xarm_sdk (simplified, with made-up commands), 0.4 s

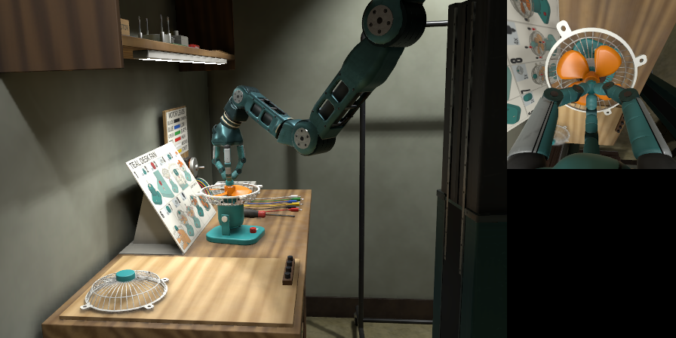R 464 -376 194, -1 0 -100, -86 50 0, 9, tips 0 -13 153, 11 6 152, -11 6 153. Base. Camera 383 1102 495, 1 -98 -19, -100 0 -3
arm.set_servo_cartesian([464.4, -375.8, 194.5, 179.7, -0.2, -120.3])
arm.set_gripper_position(52)
arm.move_thumb(0.0, -13.0, 152.9)
arm.move_index(11.1, 6.4, 152.3)
arm.move_middle(-11.1, 6.4, 152.7)
base.move(0.0, 0.0, 0.0)

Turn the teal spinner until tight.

arm.set_servo_cartesian([464.0, -376.9, 196.2, 179.8, 0.0, -69.9])
arm.set_gripper_position(51)
arm.move_thumb(0.0, -12.7, 152.7)
arm.move_index(11.3, 6.6, 152.5)
arm.move_middle(-10.7, 5.7, 152.2)
